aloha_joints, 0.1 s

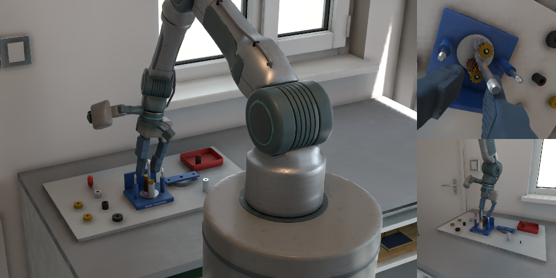R joints 0 61 88 22 35 -23, 631 50 96, -3 21 -98, -8 97 21, 26. Torso joints 370. Base. Camera -915 680 977, 80 -43 -43, -47 -88 1
[0.003, 1.059, 1.532, 0.378, 0.606, -0.401, 0.28, 0.370, 0.000, 0.000, 0.000]

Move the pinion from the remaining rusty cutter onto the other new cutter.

[0.004, 1.089, 1.523, 0.391, 0.583, -0.417, 0.28, 0.370, 0.000, 0.000, 0.000]
